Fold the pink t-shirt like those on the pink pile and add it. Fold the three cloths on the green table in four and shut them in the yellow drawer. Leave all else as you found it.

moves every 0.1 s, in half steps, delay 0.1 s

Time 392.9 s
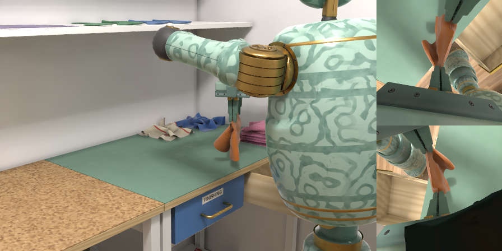C514 R545589640493597477404500529002e620556644 L537589614500600500596500472002e487523567

B500502433
B500502429
B500502428
B500501432
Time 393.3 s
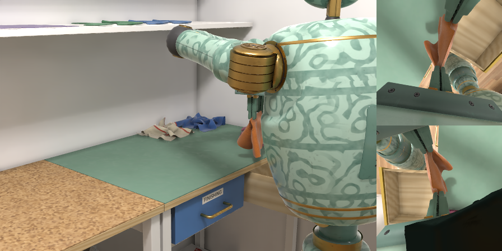C514 R569589648488597478412500548002e644556636 L557589624500600500588500453002e498522589

L500498498 B500501436
B499501445
B499501456
B500501470
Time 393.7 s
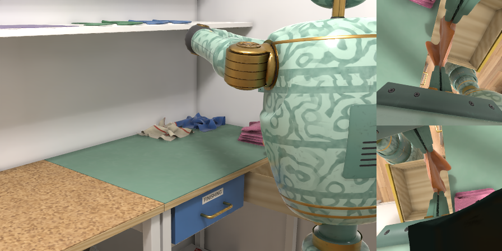C514 R592589650484597481422500563002e662556625 L575589629500600500578500438002e510522604

B500501484
hold
hold
hold
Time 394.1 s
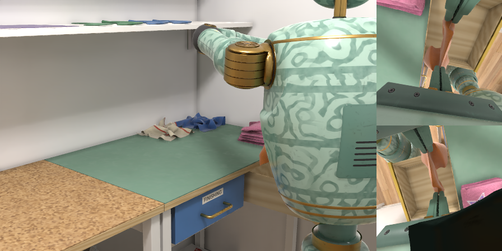C514 R597589650484597482425500566002e665556623 L579589630500600500576500434002e512522606

hold
hold
hold
hold
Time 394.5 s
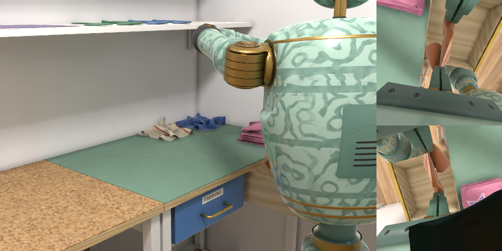C514 R597589650484597482425500566002e665556624 L579589630500600500576500434002e512522606

hold
hold
hold
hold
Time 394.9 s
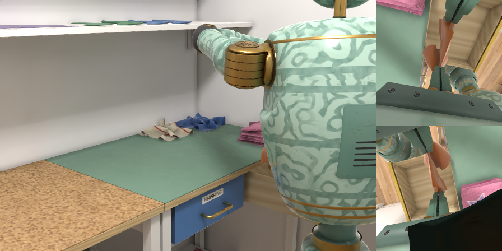C514 R597589650484597482425500566002e665556624 L579589630500600500576500434002e512522606

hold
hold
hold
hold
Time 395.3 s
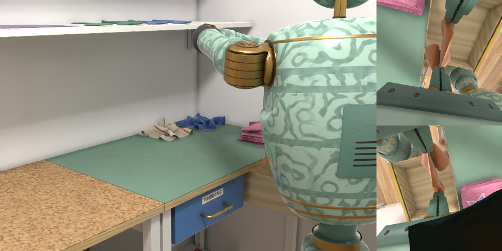C514 R597589650484597482425500566002e665556624 L579589630500600500576500434002e512522606

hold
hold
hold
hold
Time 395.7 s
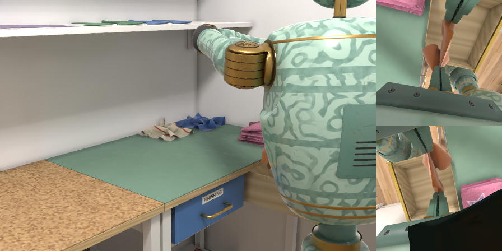C514 R597589650484597482425500566002e665556624 L579589630500600500576500434002e512522606

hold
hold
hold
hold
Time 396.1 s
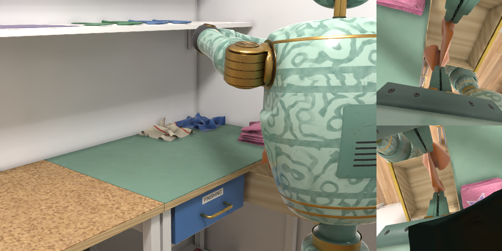C514 R597589650484597482425500566002e665556624 L579589630500600500576500434002e512522606

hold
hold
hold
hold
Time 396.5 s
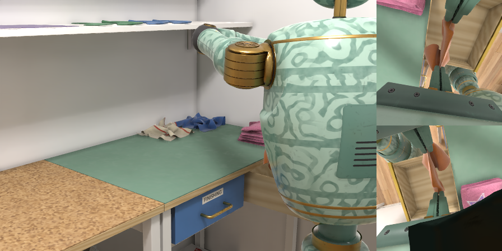C514 R597589650484597482425500566002e665556624 L579589630500600500576500434002e512522606

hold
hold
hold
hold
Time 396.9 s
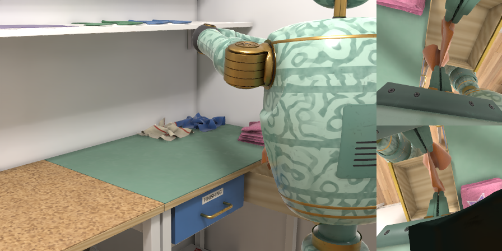C514 R597589650484597482425500566002e665556624 L579589630500600500576500434002e512522606

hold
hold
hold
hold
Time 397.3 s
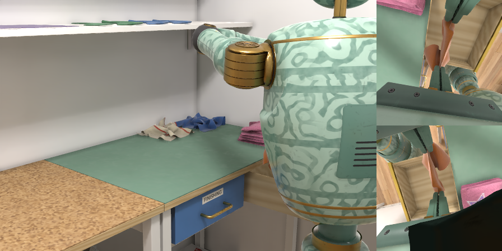C514 R597589650484597482425500566002e665556624 L579589630500600500576500434002e512522606

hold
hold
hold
B500500507
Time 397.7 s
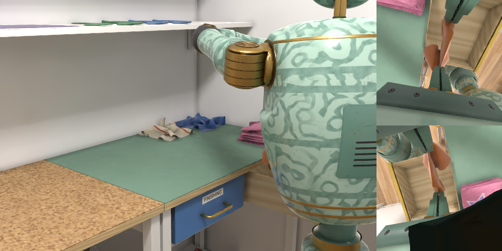C514 R597589650484597482425500566002e665556624 L579589630500600500576500434002e512522606

B500500519
B500499534
B501499547
B501499558
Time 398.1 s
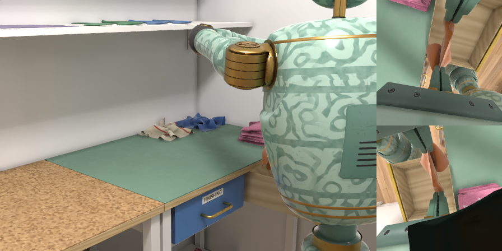C514 R588589650485597480420500560002e655556630 L572589628500600500580500440002e504522598

B501499565
B501499571
B501500572
B500500571
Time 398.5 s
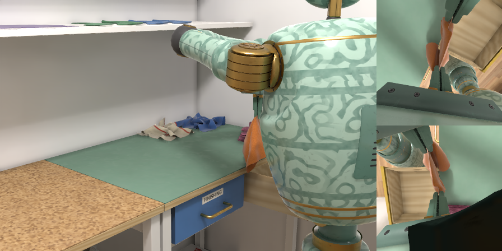C514 R563589646489597478410500543002e632556641 L551589622500600500590500457002e491522578

B500499566
B500499557
B501499546
B501499533
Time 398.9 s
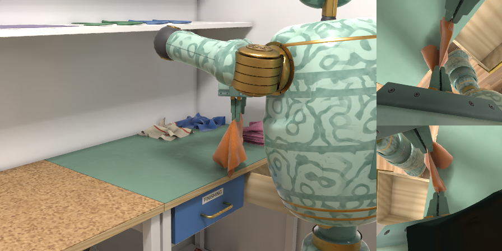C514 R540589638494597476403500525002e611556646 L533589612500600500597500475002e483522559

B500500519
hold
hold
hold
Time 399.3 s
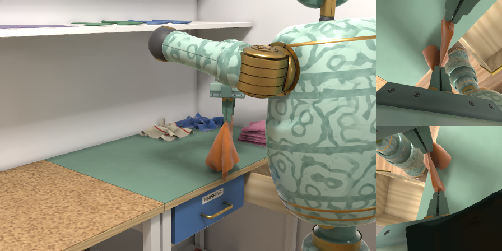C514 R534589635495597476402500521002e607556646 L529589609500600500598500480002e482522555

hold
hold
hold
hold
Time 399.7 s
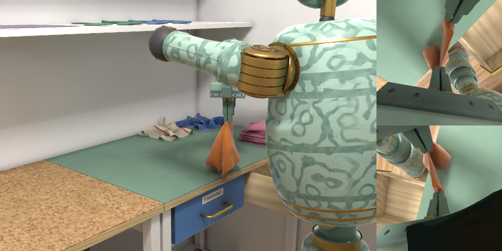C514 R535589636495597476402500521002e607556646 L529589609500600500598500480002e482522556

hold
L500500500500500500516
hold
hold
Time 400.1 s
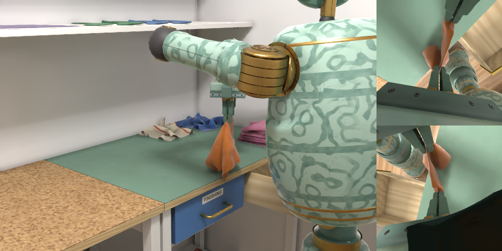C514 R535589636495597476402500521002e607556646 L529589609500600500598500480018e482522556

L501498498
L501498498500500500512
hold
hold
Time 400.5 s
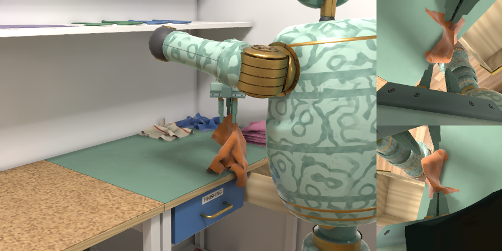C514 R535589636495597476402500521002e607556646 L529589609500600500598500480030e482522556

hold
hold
hold
hold
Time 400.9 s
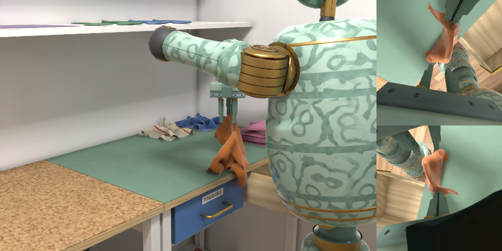C514 R535589636495597476402500521002e607556646 L529589609500600500598500480030e482522556

hold
hold
hold
hold
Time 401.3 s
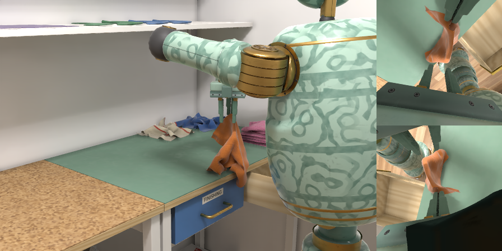C514 R535589636495597476402500521002e607556646 L529589609500600500598500480030e482522556

hold
hold
hold
R500492498500506500500 L497496495502496500500
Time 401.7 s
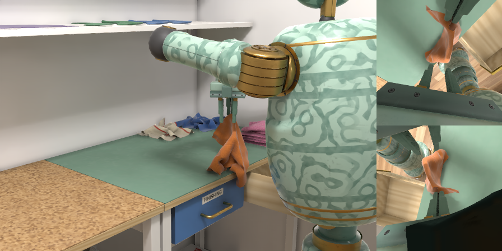C514 R535589636495597476402500521002e607556646 L529589609500600500598500480030e482522556

R500482498500514500500 L490490492501494498500
R495472497500524500500 L482486486503490497500
R491466496498530500500 L477486481505488497500
R486462495498532500500 L470488478505486495500
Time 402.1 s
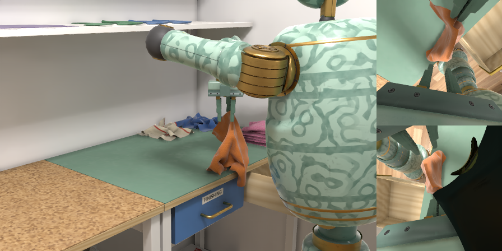C514 R534585635492597477406500534002e607552647 L526587607502600502599498486030e478521551

R485458495498532500500 L466490477505486495500
R483458496498532500500 L463494476505486495500
R482460494499532502500 L463496476505486497500
R482466494499532504500 L469500481506486501500
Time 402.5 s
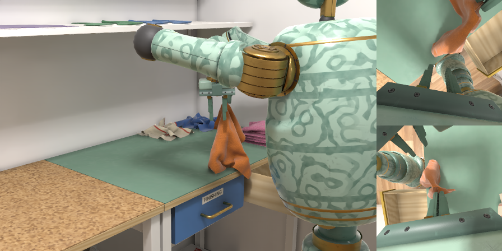C514 R530576634486597478417500556002e606546648 L519585602506600507600495496030e471521541

R485470495497532505500 L473500484505486503500
R485472495495532505500 L474502486505486503500
R480472494496532507500 L472504484507484502500
R478472493496532507500 L469504483507486504500
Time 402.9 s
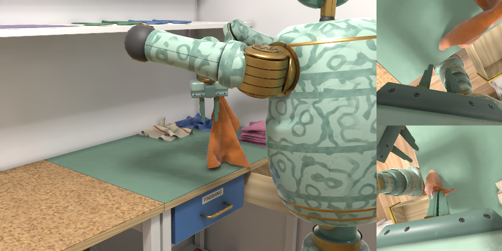C514 R526570633477595480433499574002e606542649 L512586599503599512600496507030e467521534

R478470493496532507500e491494498 L467504483507486504500
R478470493498532507500e491490498 L467506483507486504500
R475472491498530507500 L467508483507486504500
R473472490496530507500 L465508482507486504500
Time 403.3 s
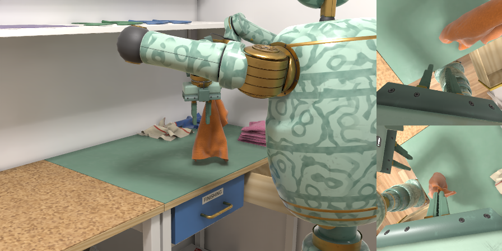C514 R522564632469594484450498587002e605541649 L506587596499599517599498516030e464521529

R473472490496532507500 L465506482507486502500
R475476491498532507500 L467506481507484502500
R475478490498532507500 L466508479507484504500
R475482490498532507500 L466508479507488504500
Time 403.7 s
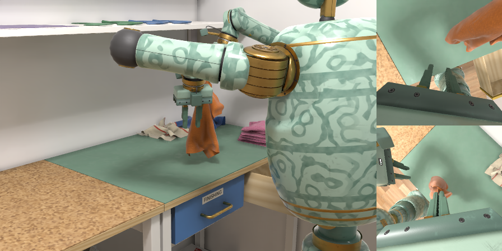C514 R515558630460591491475499597002e602536648 L497589591494597522596499529030e461523519

R475482490499532506500 L466508479507488502500
R476484487499530506500 L471508480505490503500
R476484487502530508500 L471508480505490503500
R476486487502532508500 L468508479503490503500
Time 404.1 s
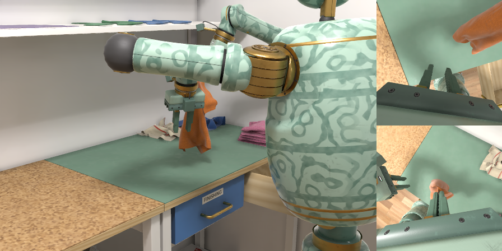C514 R510555628455589500499499600002e598531646 L490591587490596526593500537030e459526511

R476486485501532506500 L468510477502490501500
R473486484501532506500 L468512477504490501500
R473486484502532508500 L468512477505490503500
R475488483504532507500 L468510477503492503500
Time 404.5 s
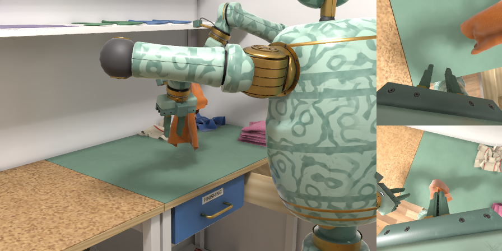C514 R504552625453587513524499597002e593526643 L483593582486595528590500544030e458528502

R475488483503532505500 L470510476502492501500
R473490482501532506500 L467512475504490501500
R471490480502532508500e462482470 L467514473505490503500
R471490480502532508500 L467514473505490503500
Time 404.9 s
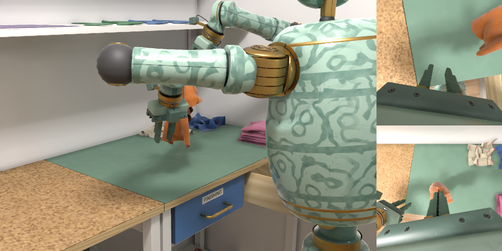C514 R498550621453585526547499588002e585521637 L476596577483594530587500550030e458531494

R473492482502530508500 L467514475505490503500
R479494482501524506500 L475510479502492501500
R485496487501518504500 L482506484500494502500
R492498494 L492504492
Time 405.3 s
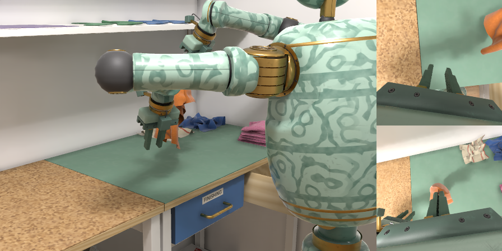C514 R492549617456582536564500577002e578517630 L469599572480593531583500555030e459533487

hold
hold
L500498500
L500498500
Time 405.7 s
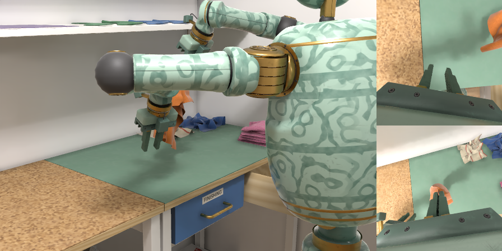C514 R492549617456582537566500575002e578517630 L469599572479593531583500556030e459533487

hold
hold
hold
hold
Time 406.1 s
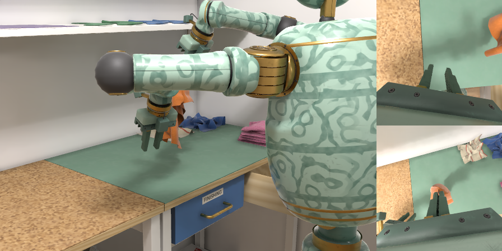C514 R492549617456582537565500576002e578517630 L468599572479593531583500556030e459533487

hold
hold
hold
hold
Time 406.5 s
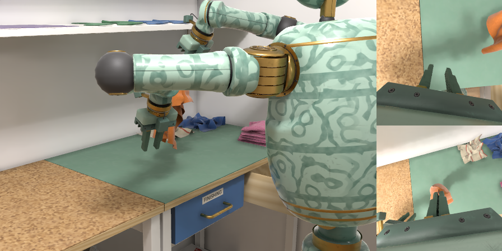C514 R492549617456582537565500576002e578517630 L468599572479593531583500556030e459533487

hold
hold
hold
hold
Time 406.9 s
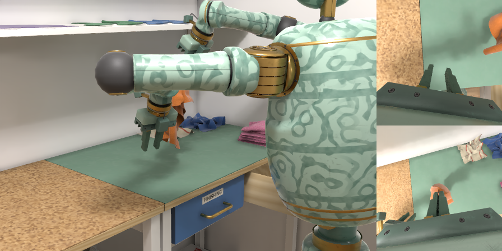C514 R492549617456582537565500576002e578517630 L468599572479593531583500556030e459533487

hold
hold
R502500500
R505506505
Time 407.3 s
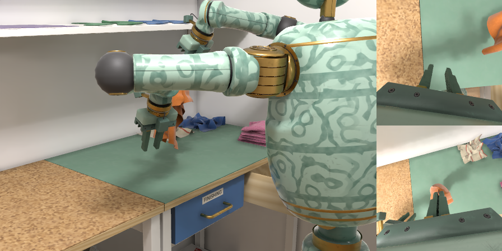C514 R492549617456582537565500576002e578517630 L468599572479593531583500556030e459533487

R511514510500502498500
R518524516
R522532522500500498500
R524536525498500499500
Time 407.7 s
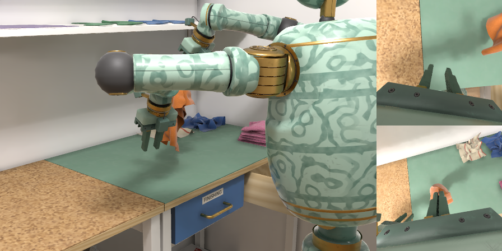C514 R494553620457582537566500575002e581519634 L468599572479593531583500556030e459533487

R524536525497500497500
R524534523
R524534521500500498500
R524534523
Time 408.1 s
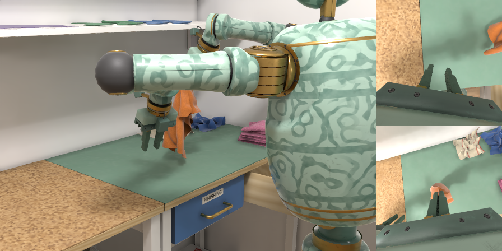C514 R499561625459584536566500575002e586524639 L468599572479593531583500556030e459533487

R524534523500500498500
R524536523
R524536523498502499500
R524534521
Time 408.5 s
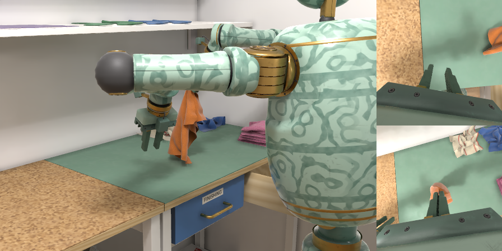C514 R504569630460584536566500575002e592530643 L468599572479593531583500556030e459533487

R524534521500500498500
R524536523
R524536523500500498500
R524534523
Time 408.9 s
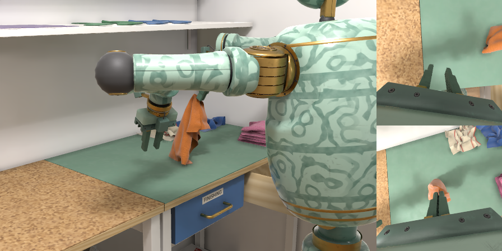C514 R509577635461585535566500575002e597535646 L468599572479593531583500556030e459533487

R524534523
R524534523498500499500
R524536521
R524534523
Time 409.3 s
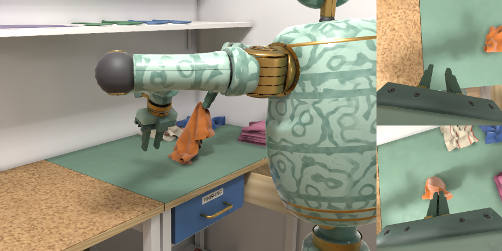C514 R515584641462586534566500575002e604540648 L468599572479593531583500556030e459533487

R526534523
R524532523500500498500
R524534523
R526534525
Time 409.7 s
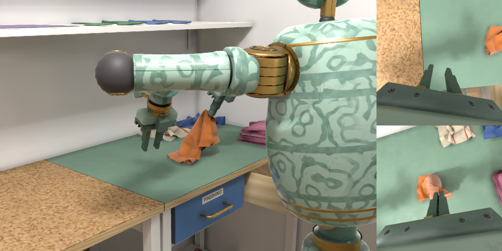C514 R520592646462586534566499575002e610545650 L469599572479593531583500556030e459533487

R526532525
R526532525
R526532525
R526532525
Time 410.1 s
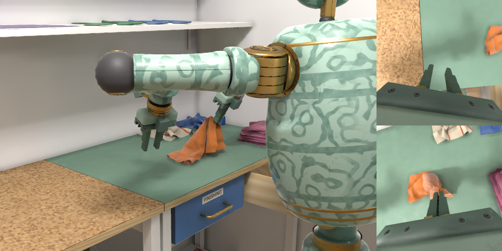C514 R525600651462586533566500575002e616549651 L468599572479593531583500556030e459533487

R526530525
R526530525
R526530525
R528532524
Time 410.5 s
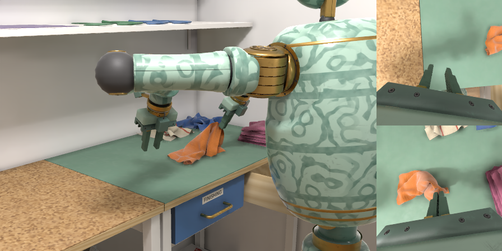C514 R531607657462586533566500575002e623553651 L468599572479593531583500556030e459533487

R528530524
R528530524
R526528525
R529530526
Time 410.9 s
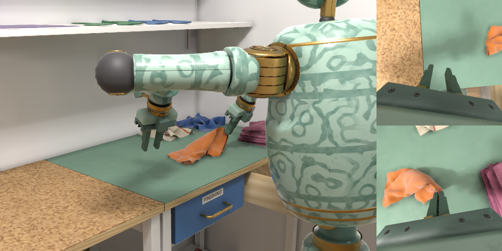C514 R537613662462586533566500575002e629555650 L468599572479593531583500556030e459533487

R529528526
R523522519
R515516513
R508508506
